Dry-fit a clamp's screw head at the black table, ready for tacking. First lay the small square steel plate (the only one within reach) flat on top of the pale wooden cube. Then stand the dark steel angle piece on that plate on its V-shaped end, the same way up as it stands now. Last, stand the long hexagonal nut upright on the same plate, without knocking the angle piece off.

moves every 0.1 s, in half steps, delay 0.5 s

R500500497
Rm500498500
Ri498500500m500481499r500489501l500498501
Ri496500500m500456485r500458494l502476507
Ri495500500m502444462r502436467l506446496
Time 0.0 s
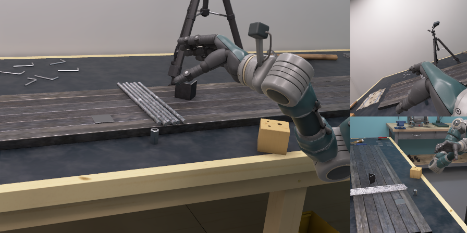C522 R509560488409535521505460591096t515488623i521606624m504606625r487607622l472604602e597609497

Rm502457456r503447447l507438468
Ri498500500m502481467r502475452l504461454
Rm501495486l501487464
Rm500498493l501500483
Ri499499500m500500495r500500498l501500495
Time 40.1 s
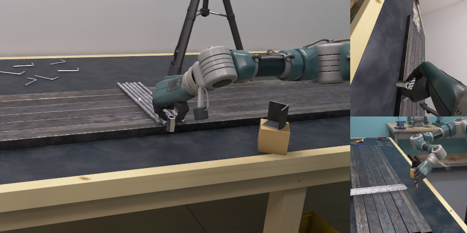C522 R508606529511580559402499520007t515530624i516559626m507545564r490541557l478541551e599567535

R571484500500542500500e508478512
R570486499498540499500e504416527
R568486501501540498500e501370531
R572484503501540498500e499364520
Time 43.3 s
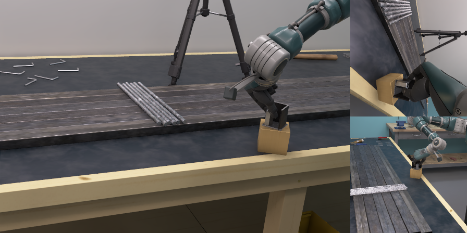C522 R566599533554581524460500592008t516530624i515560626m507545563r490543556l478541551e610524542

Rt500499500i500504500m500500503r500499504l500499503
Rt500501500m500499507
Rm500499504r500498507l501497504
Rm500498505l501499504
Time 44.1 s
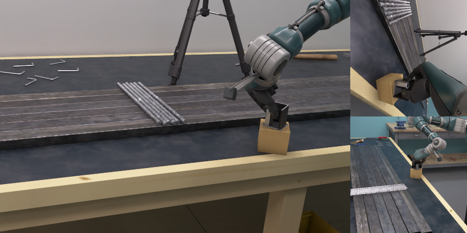C522 R566599533554581524460500592014t516526625i515566626m507544568r490542560l478540554e610524542

R495496493t500496500i500504499m500501502
R482490488t500490500i499509500l501500501
R467478481t500485500i499514500e469480488
R458462479t500485500i499514500e459458478
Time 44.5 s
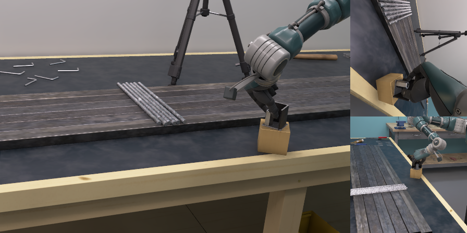C522 R566599533554581524460500592012t515527625i515567626m506543572r490541565l478540558e610524542

R453446478502500501500e460440470
R455436477i500505500e465434467
R459436478e472440468
R464442481e478442467
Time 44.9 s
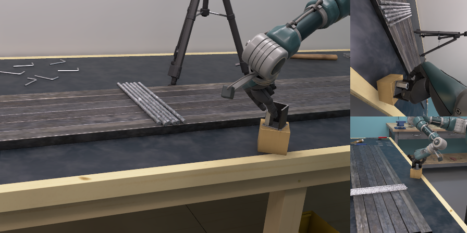C522 R563598531554581524460500592021t515522625i515572626m506543574r490540566l479539559e609524541

R477460487e484458475
R489480491
hold
hold
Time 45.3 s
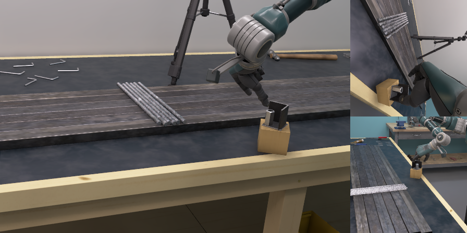C522 R554587527554581524460499592039t515510625i514584625m506543574r490540566l479539559e601514536

hold
hold
hold
hold
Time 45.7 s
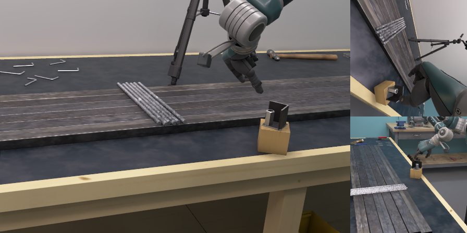C522 R550580525554581524460499592040t515509625i515585626m506543574r490540566l479539559e597505531

hold
hold
hold
hold
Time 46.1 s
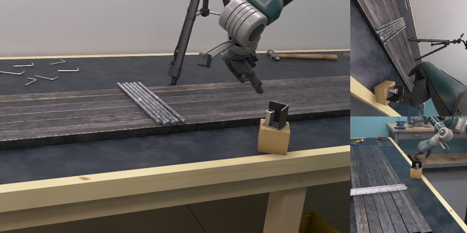C522 R550580525554581524460499592040t515509625i515585626m506543574r490540566l479539559e597505531

hold
hold
hold
hold
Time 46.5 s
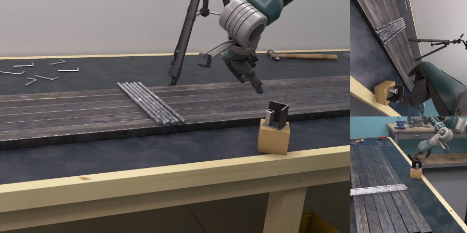C522 R550581525554581524460499592040t515509625i515585626m506543574r490540566l479539559e597505531

hold
hold
hold
hold
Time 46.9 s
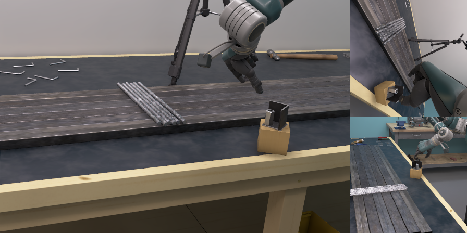C522 R550581525554581524460499592040t515509625i515585626m506543574r490540566l479539559e597505531

hold
hold
hold
hold
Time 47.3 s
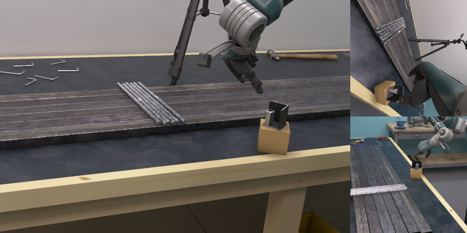C522 R550581525554581524460499592040t515509625i515585626m506543574r490540566l479539559e597505531

done
